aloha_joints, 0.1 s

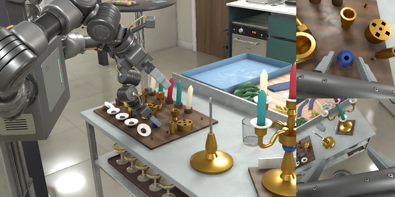R joints 146 55 -105 121 -69 18 144, 497 -276 525, 55 30 -78, 39 -92 -8, 110. L joints 76 64 -121 122 -37 -62 -27, 445 434 44, 54 26 -80, 42 -91 0, 61. Torso joints 922. Camera 542 -1300 889, -6 92 -39, 100 4 -7
[1.334, 1.112, -2.115, 2.132, -0.641, -1.081, -0.463, 0.55, 2.549, 0.952, -1.833, 2.119, -1.201, 0.313, 2.515, 1.00, 0.922]

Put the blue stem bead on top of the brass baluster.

[1.309, 1.112, -2.119, 2.110, -0.564, -1.079, -0.528, 0.55, 2.549, 0.953, -1.833, 2.120, -1.202, 0.313, 2.514, 1.00, 0.922]
